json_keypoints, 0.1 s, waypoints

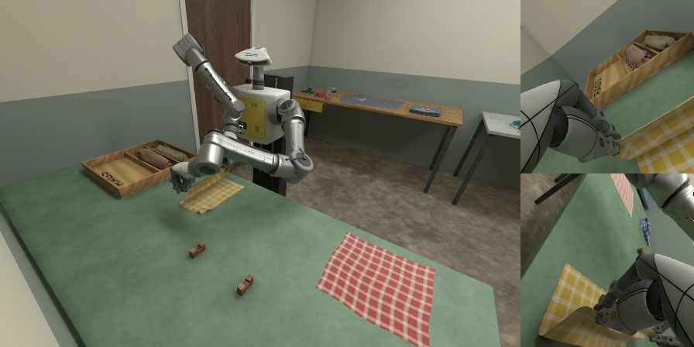R 454 128 913, 45 -21 -86, 34 94 -5, 0, tips 18 48 134, 26 57 137, 5 51 134, -12 52 131. L 688 137 918, 2 -27 -96, -8 96 -27, 0, tips 17 -43 136, 25 -54 136, 7 -49 134, -11 -51 131. Base. Camera 1122 794 1410, -71 -50 -50, -59 80 3
{"right": {"points": [399.3, 153.4, 1016.7, 450.5, 118.5, 913.4, 457.3, 137.3, 912.4], "thumb": [18.2, 48.2, 134.1], "index": [25.9, 57.5, 136.7], "middle": [4.8, 50.5, 134.0], "ring": [-11.5, 51.6, 131.4]}, "left": {"points": [685.9, 169.5, 1034.0, 687.4, 147.0, 915.8, 689.0, 127.8, 921.1], "thumb": [17.2, -43.4, 135.6], "index": [24.9, -54.4, 135.8], "middle": [7.0, -49.2, 134.4], "ring": [-11.3, -51.4, 131.3]}, "base": [0.0, 0.0, 0.000]}

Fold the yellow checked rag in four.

{"right": {"points": [395.6, 167.2, 1010.8, 446.7, 134.3, 906.8, 453.6, 153.1, 906.2], "thumb": [21.2, 78.3, 118.6], "index": [20.2, 34.5, 126.1], "middle": [5.4, 43.2, 129.8]}, "left": {"points": [688.2, 181.8, 1023.7, 690.5, 161.2, 905.0, 692.2, 142.0, 910.1], "thumb": [21.9, -79.6, 118.3], "index": [20.1, -34.0, 126.7], "middle": [5.7, -42.2, 130.6], "ring": [-11.3, -52.2, 131.4]}, "base": [0.7, -0.7, 0.000]}
